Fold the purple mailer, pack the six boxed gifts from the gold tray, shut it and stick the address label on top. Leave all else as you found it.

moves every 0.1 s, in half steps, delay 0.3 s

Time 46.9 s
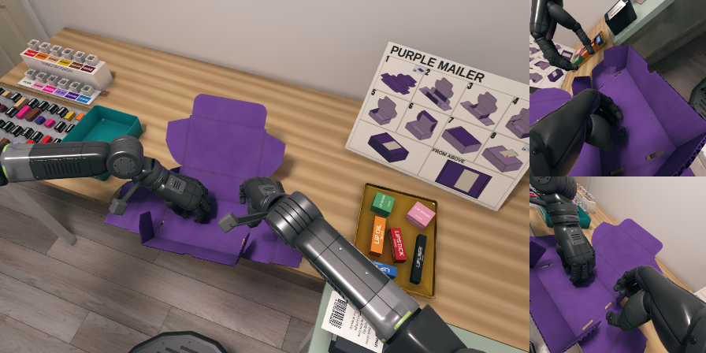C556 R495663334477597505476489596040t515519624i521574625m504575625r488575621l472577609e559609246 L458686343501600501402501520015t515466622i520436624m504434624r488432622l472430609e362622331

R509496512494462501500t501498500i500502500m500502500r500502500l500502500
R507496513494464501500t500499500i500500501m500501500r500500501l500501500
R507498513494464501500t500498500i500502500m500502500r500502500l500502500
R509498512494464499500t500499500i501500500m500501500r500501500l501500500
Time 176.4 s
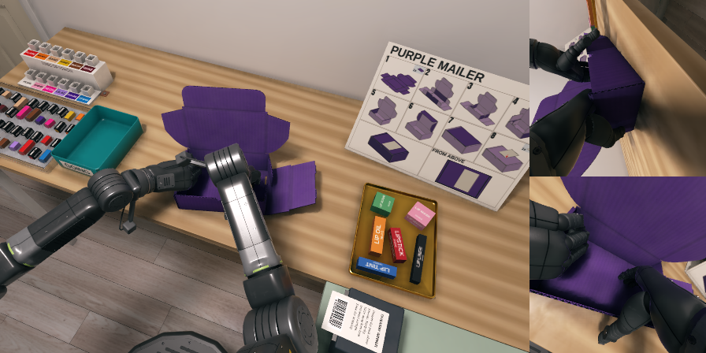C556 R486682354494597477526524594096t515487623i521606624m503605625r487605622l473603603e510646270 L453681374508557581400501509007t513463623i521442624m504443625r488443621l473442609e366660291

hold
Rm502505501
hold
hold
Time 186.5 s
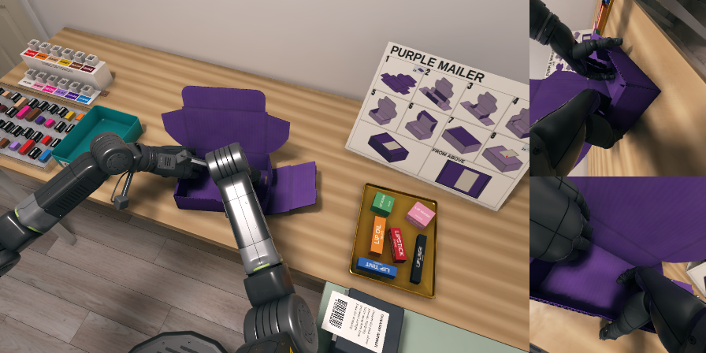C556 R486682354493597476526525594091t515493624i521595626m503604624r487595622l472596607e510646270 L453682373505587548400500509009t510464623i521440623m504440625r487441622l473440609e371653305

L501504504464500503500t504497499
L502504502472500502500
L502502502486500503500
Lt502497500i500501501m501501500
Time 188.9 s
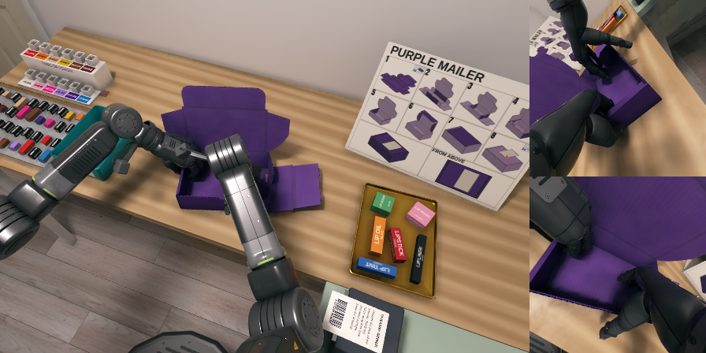C556 R486675353493596474525527593096t515491624i521604625m504605626r487602622l473598606e512644272 L453683372501599510400500510004t514461623i520442624m504442625r488443621l473441609e379646315

R487476495501468496500t500501500i500499500r500499500l500499500 Lt502479491i500510496m500506497r500504498
R487488495503464495500t500502500i500499499m500493499r500497500l500498501 Lt501483493i500509497m500505498
R484490493503462495500t500505500i500497499m500489500r500491500l500495503 Lt501481492i500510496
R482492494503462493500t500511500i500495499m500488500r500489500 Lt502478490i500512495m500507497
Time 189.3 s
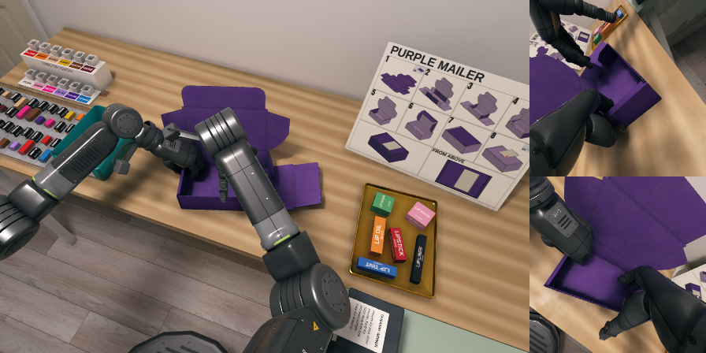C556 R484661353495596474520527594096t515492624i521600626m504606626r487603622l472602604e521632278 L453683372501599510400500510003t514461623i520442624m505442624r488443621l473441609e379646315

R482494494503462493500m500487500r500489500l500494503 Lt501483493i500509497m500505498r501503499
R482494494503462495500i501493499m500490500r500490500l501492503
R482494492503462495500t500503498i501491499m500488500r500489500l500492502
R480494492503460495500t500508500i500490500m500495500r500495500l500489501 Lt500483493i500509496
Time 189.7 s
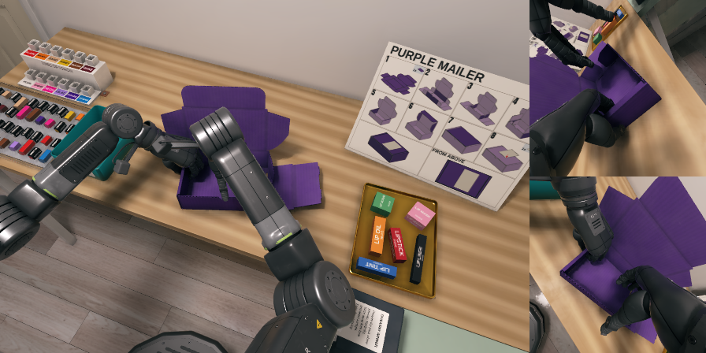C556 R481659352508597476490524597077t515502626i520593626m504594625r487594622l472596607e522631278 L453683372501599510400500510004t514461623i520442624m504442625r487443621l473441609e379646315

R480494492503460495500t500512500i500489500m500492500r500494500l500488500
R480496492503462495500t500512500i500495500r500495500l500494500 Lt500481492i500511496m500507497l500502500
R482496494503462493500t500510500i500492500m500490500r500490500l500494500
R482496494503462493500t500510500r500489500l500494500
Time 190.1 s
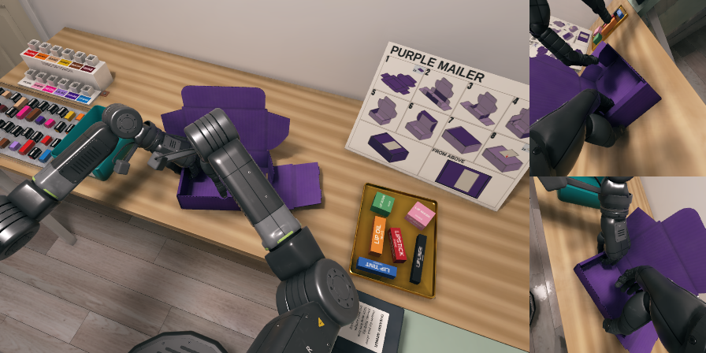C556 R477658351518597482463523590059t515508624i521583625m504582625r487583622l473584609e523630278 L453683372501599510400500509004t514461623i521442624m504442625r488443621l473441609e379646315

R480498494503462495500t500510500i500490500m500492500r500487500l500490500
R478498494503462495500t500510500i500492500m500495500r500494500l500493500
R474498495503462495500t500506500m500495500r500494500l500495500
R468500494505462497500t500504500i500494500m500495500r500495500l500495500
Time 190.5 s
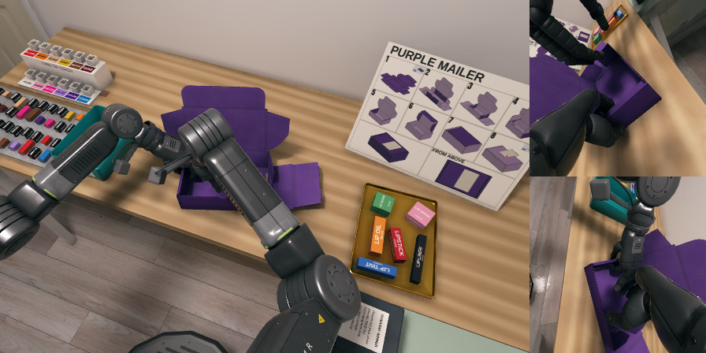C556 R474658350527596491440524577037t515521625i521574626m504572625r487572622l473575609e523628279 L453683372501599510400500509004t514461623i521442624m504442625r488443621l473443609e379646315

R464502493508462498500t500504500i500494500m500495500r500494500l500495500
R464504495508462498500t500504500i500494500m500495500l500495500 Lt500480492i499512496m501508497
R465506497507464496500t500505500i500494500m500495500r500496499l500495500 Li499511496m501507497
R465506499507464496500t500504500m500495500l500496500 Lt500481493
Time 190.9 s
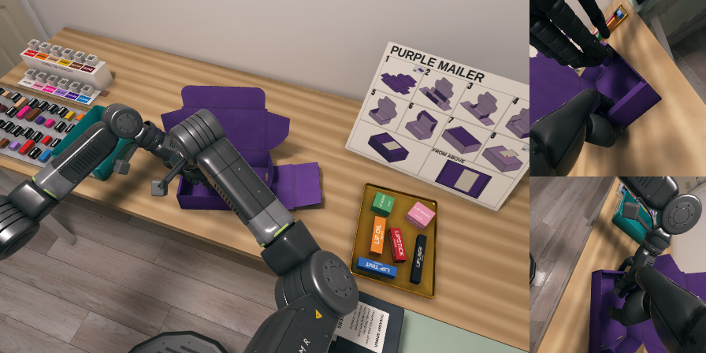C556 R468658349531595503421524557022t515529625i521565626m504566625r487564622l473567609e522627280 L453683372501599510400500509004t514461623i521442624m504442625r488443621l473443609e379646315

R465506499507462496500t500505500i500495500m500495500r500496500l500495500 Lt500478491i499512495m500508497r500504498
R465506499507462496500t500504499i500497499m500499499r500497500 Lt501475488i499514494m500508496
R467508501507464496500t501512496i500492498m500497499r500493500l500493500 Lt502472486i500516493m500509496r500505498
R470510502506466499500t500504500i500495500m500495500r500496500l500497500 Lt502472486m501510495r500504498
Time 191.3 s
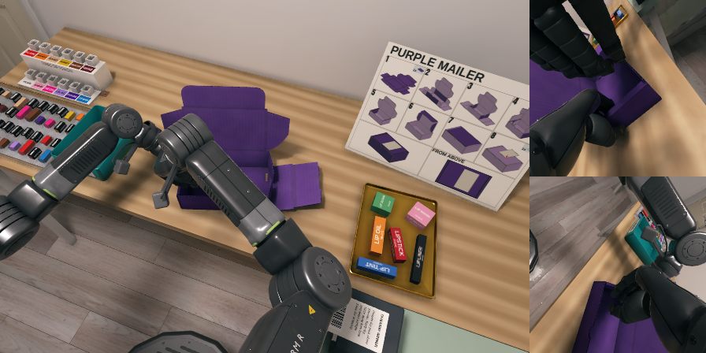C556 R460660350530594517409523535010t515534625i521559626m504560626r487559621l473562609e520628282 L453683372501599510400500509004t514461623i521442624m505443625r488443621l473443609e379646315

R477516505506472499500m500496501r500495500l500495500
R490526512t499499501i500497500m500496500r500497500
R499526513t500502499i500497499m500499499
R501514506t502516494i499490496m500495498
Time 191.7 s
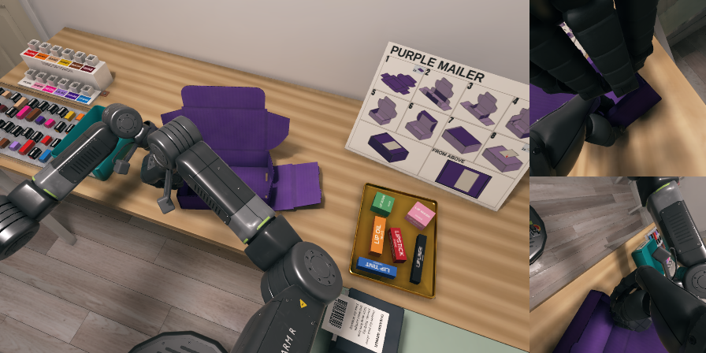C556 R453662351526592529403524511000t515541624i521553626m504556625r487554622l473556609e517627284 L453683372501599510400500509003t514461623i522442624m505443625r487443621l473443609e379646315

R500502500500500500500t504528487i498484493m501493497
Rt505532483i498481491m501492496
Rt505529484
R502498498m500493496
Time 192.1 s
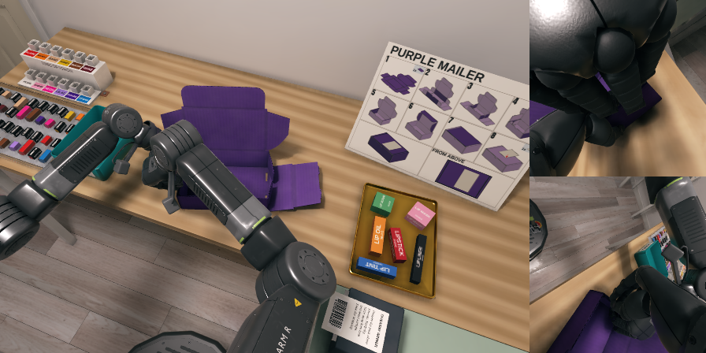C556 R452666353525592531403524508000t515543623i521551625m504552624r487551622l473553609e515628284 L453683372501599510400500509003t514461623i522442624m505443625r487443621l473443609e379646315

hold
R502498498
Rt506525486
hold
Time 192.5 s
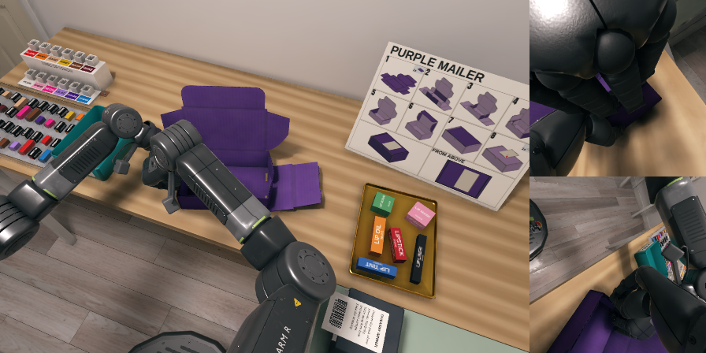C556 R452666353525592531403524508000t513548621i521551625m504552624r487551622l473553609e515628284 L453683372501599510400500509003t514461623i522442624m505443625r487443621l473443609e379646315

Ri498481491
R502498498
hold
R504502497
R506508499
R506514499
R504516499
R504522499 Lt500472487i498517493m500509496
R508528498
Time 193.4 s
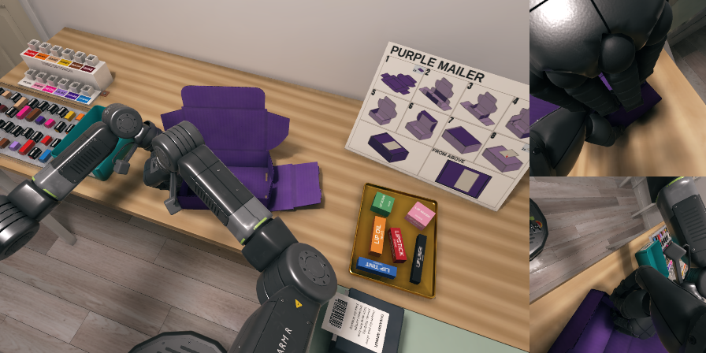C556 R453667353525592531403524508000t513549621i521551626m504551624r487551622l473553609e515629283 L453683372501599510400500509003t514461623i522442624m505443625r487443621l473443609e379646315

R510528498
hold
hold
hold
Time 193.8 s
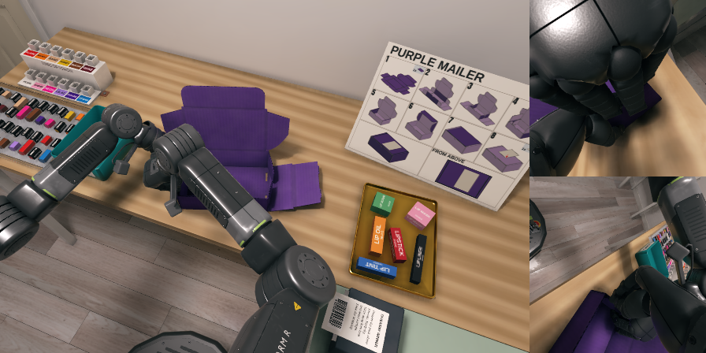C556 R452668353524592532403523507000t512548621i521547624m504552624r487551622l473553609e515629283 L453683372501599511400500509003t513460623i522442625m505442625r487443621l473443609e380646315

Lt500476488i498515493m500508496
Lt498483493i498512495m500506497r501503499
Lt497488495i498509496m500505498
Lt497492497i499507498m499504499r501502499
Lt498494498i500505499m499503499
Lt499495498i500504499m500504498r500501500
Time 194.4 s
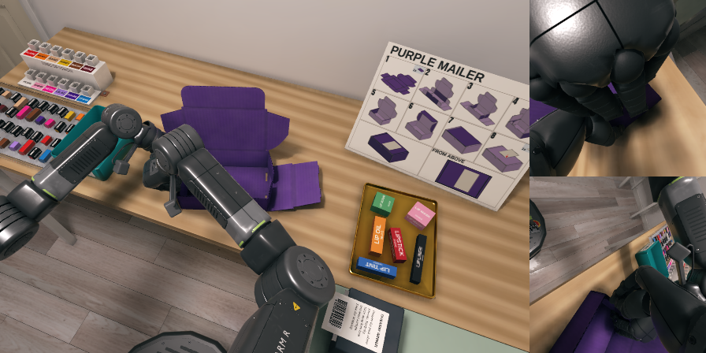C556 R452668353524592532403523507000t512549621i521546624m504552624r487551622l473553609e515630283 L453683372501599510400500509004t513461623i521442624m505442625r487443621l473443609e380646315

Lt500496499i500503499
Lt500497499m500503498
hold
Lt500497499m500503499
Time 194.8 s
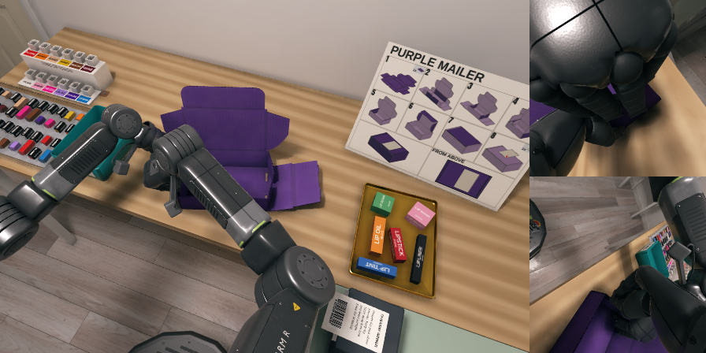C556 R452669353524592532403523508000t512549621i521546624m504552624r487551622l473553609e515630283 L453683372501599510400500509005t512462623i520441625m504442625r488443621l473443609e380646315

R514528497 Lt500498499
R516532499 Li500503499
R518536498 Lm500503499
R520540498
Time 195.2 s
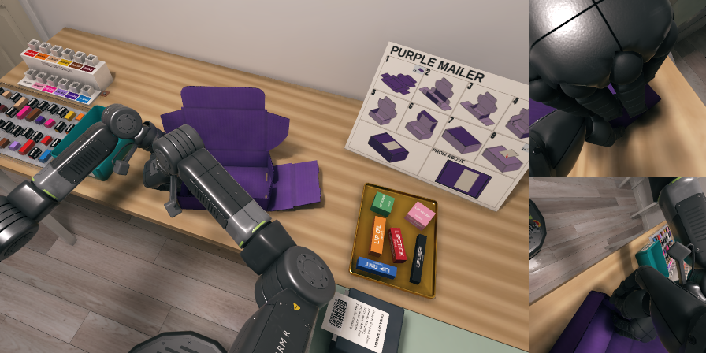C556 R452669353524592532403523508000t512549621i521546623m504552624r487551622l473553609e515630283 L453683372501599511400500509006t513462624i520441625m504442625r488442622l473443609e380646315

Lt501498500
hold
hold
R518540500
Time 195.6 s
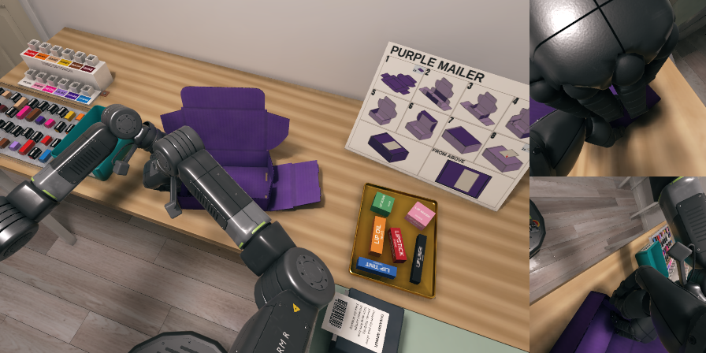C556 R452669353524592532403523507000t512549621i521544623m504552624r487551622l473553609e515630283 L453683372501599511400500509007t513462623i520440625m504441626r487442622l473443609e380646315

R513544501m501492496
R511544504
R511544504i499491496
R515540505i499494497
hold
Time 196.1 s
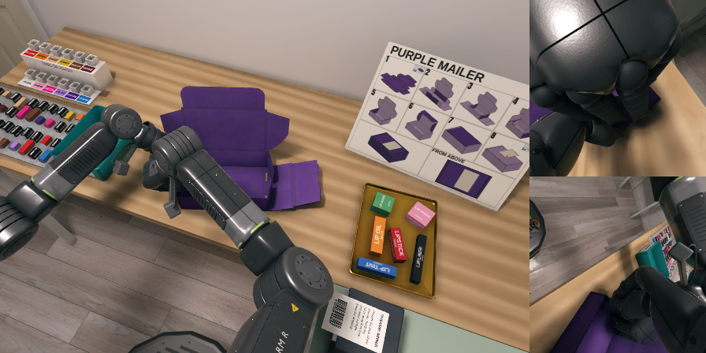C556 R451670353524592532403523507000t511549621i520541621m503552624r487551622l473553609e514630283 L453683372501599511400500509007t513462624i520440625m504441626r487442622l473443609e380646315

L502500502
Ri500497499
hold
hold
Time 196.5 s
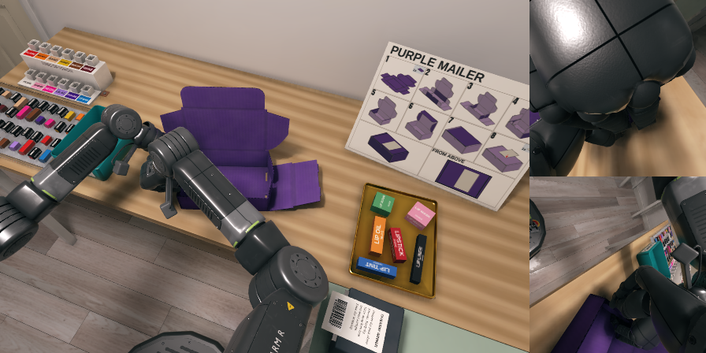C556 R450671354525592532403524507000t511549621i520537619m503553625r487551622l473553609e513630284 L453683372501599511400500509007t513462624i520440625m504441626r487442622l473443609e380646315

hold
hold
hold
Lt500499499i500501499m500502499r500501500
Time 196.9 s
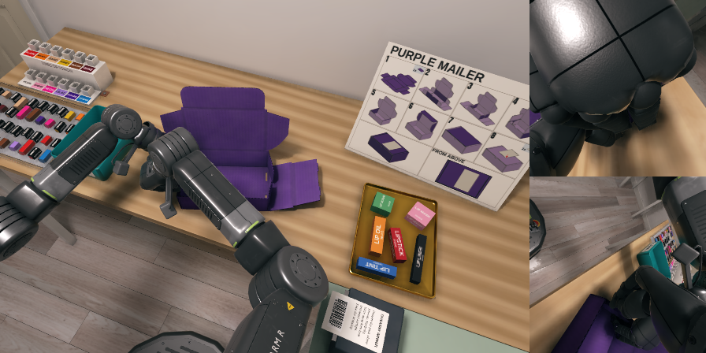C556 R450671353525592532403524507000t511550621i520536618m503553625r487551622l473553609e513630284 L453683372501599511400500509007t513462624i520440625m504441626r487442622l473443609e380646315

Lt501500500i500501500m500501500r500501500
Lt500501500i500499500m500499500r500499500l500499500
Lt500502500i500498500m500498500r500498500l500498500
Lt500503500i500497500m500497500r500497500l500497500
Lt500503500m500497500r500497500l500497500
hold
Lt500502500
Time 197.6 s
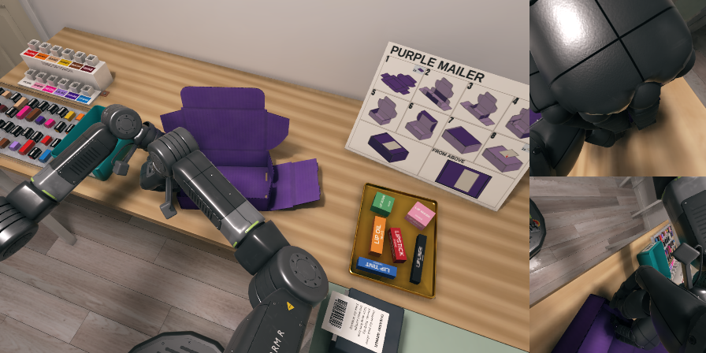C556 R450671353525592532403524507000t511549621i520536618m503553625r487551622l473553609e513630284 L453683372501599511400500509009t513463624i520439625m504440626r487441622l473442610e380646315

Li500501500
Li500502500
hold
R519534502
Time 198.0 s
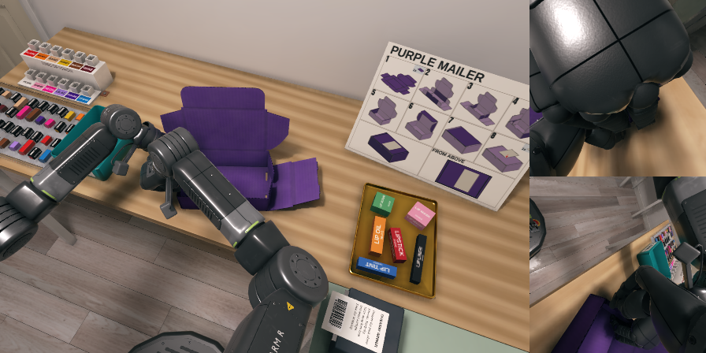C556 R450671354525591532403524507000t511549621i520536618m503553625r487551622l473553609e513630284 L452683372501599511400500509015t513467624i520437625m504437626r487438622l473439610e380646315

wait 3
Lt500499500i500502499
L505502505
L505504505
hold
L503502504
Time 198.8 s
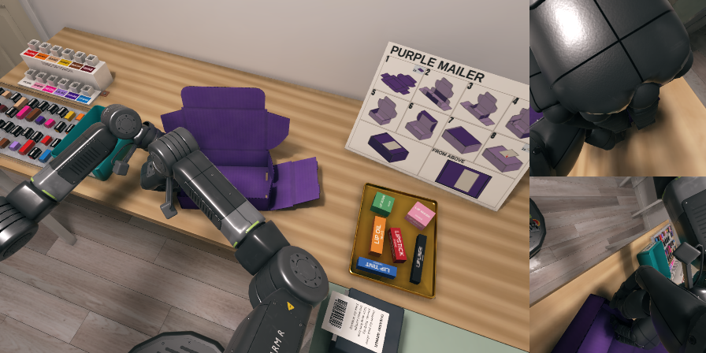C556 R450671354525591532403524507000t511549621i520536618m503553625r487551622l473553609e513630284 L453683372501599511400500509015t513467624i520438625m504437626r487438622l473439610e380646315

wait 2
R520522500 Li500501500
R522504497
R523488495
R519470492i500495497 Lt500501500i499500500r500499500l500499500
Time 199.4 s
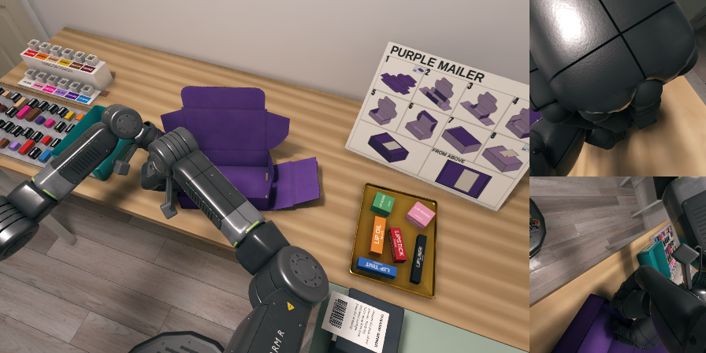C556 R450671354525591532403524508000t511549621i520536618m503553625r487551622l473553609e513630284 L453683372501599511400500509014t513466624i520439625m504437626r487438622l473439610e380646315

R523454485 Lt501506500i500495500m500495499r500494500l501492500
R534448477 Lt502507501i501494501
R541460481499508504500t507517491i500496498m501491496r500501500 Lt502506501i501494501l500493500
R540476494498520509500t505504498i501504502m501495498r500502500l500502500 Li501496500m500499500
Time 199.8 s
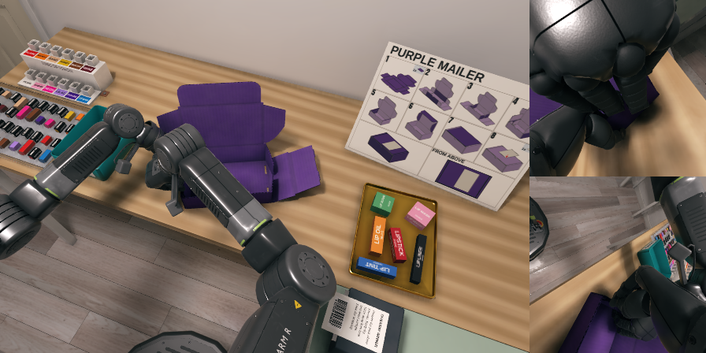C556 R454668353526592530403524508000t511551620i519539620m503555625r487551622l473553609e516629283 L453684373501599510400500509014t513467624i520439625m504437626r487438622l473439610e380646315

R538486504496528511500t504488504i501512504m501502500r500507500l500506500 Lt500501500
R537492509494532511500i501515505m501499500r500503500l500503500 Li501499500r500500499
R535496509495536513500t504484504i501516503m500505500r500507500l500506500 Li501500500
R535496509495536513500t504489504i501512504m501500500r500501500l500501500
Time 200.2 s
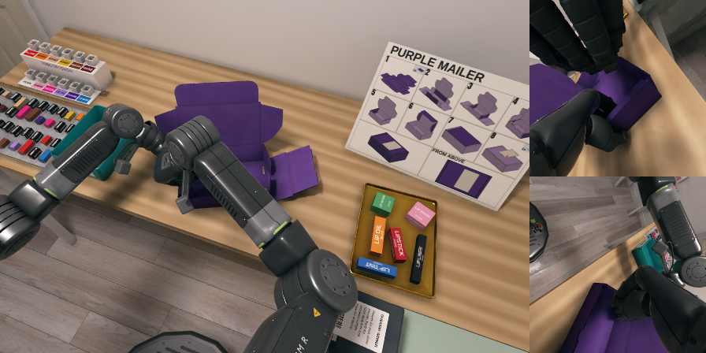C556 R462660350524593528403521514000t510551620i519540621m502555625r487552622l473553609e523627280 L453683373501599511400500509027t515474625i521432626m504432625r487432622l473431610e380646315

R535494509495534513500t504484504i501515504m500505500r500506500l500506500 Li500502500
R537494509495534513500t505491503i500509503m501500500r500501500l500501500e518500486
R537496509497536513500t501491500i500508500m500506500r500506500l500506500 Li500502500
R537494511497536513500t501499500i500501500m500499500r500499500l499500500 Li500502500
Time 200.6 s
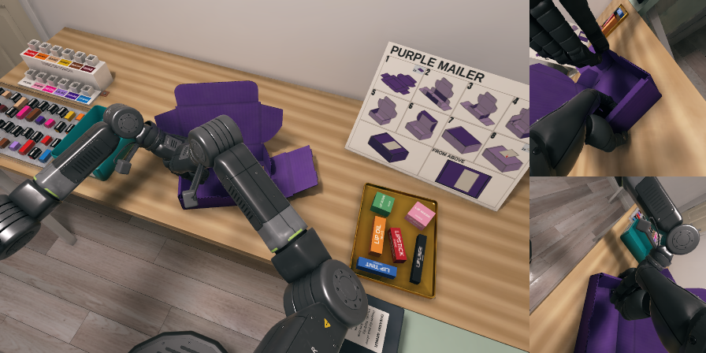C556 R469659352521596518408513538000t510545621i521549622m503558625r487558622l473559609e526629277 L453684373501599510400500509028t515474624i522430625m504432625r487432621l473430610e380646315

R537496509495534513500t500494500i500506500m500505500r500505500l500505500
R537494509495534513500t500499500i500501500m500501500r500501500l500501500 Li499502499
R537494509497534513500t500493500i500507500m500507500r500507500l500507500
R537496509497534513500t500499500i500501500m500501500r500501500l500501500 Li499502499
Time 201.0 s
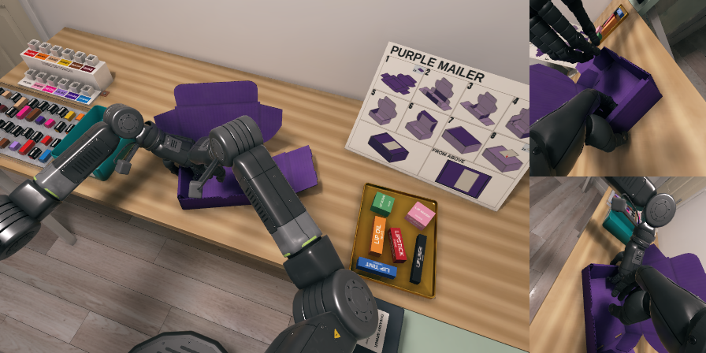C556 R477658354515598510420506560014t515533624i521561625m504561625r487562622l473564609e529629274 L453684373501599510400500509027t515474624i522431626m504432625r487432621l473430610e380646315

R535496509495534513500t500494500i500506500m500506500r500505500l500506500 Lt501499500i500502500
R537494509495534513500t500495500i500504500r500504500
R526496505498524509500
R511498502m500502500l500502500
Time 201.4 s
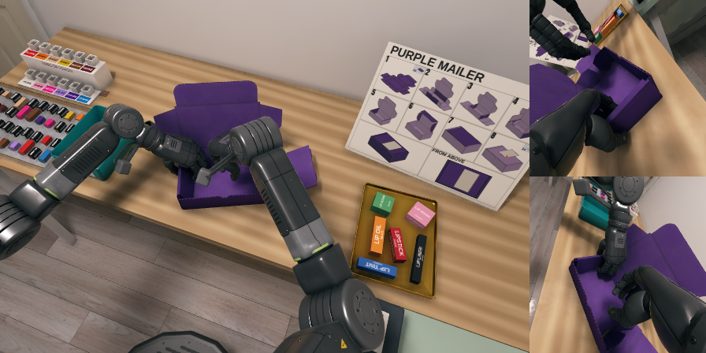C556 R484657357506600503438502578022t515528624i521566625m504566625r487566622l473568609e531631271 L453684373501599510400500509027t515474624i521432625m504432625r487432621l473430610e380646315

R500498498500502500500
hold
R498498498
hold
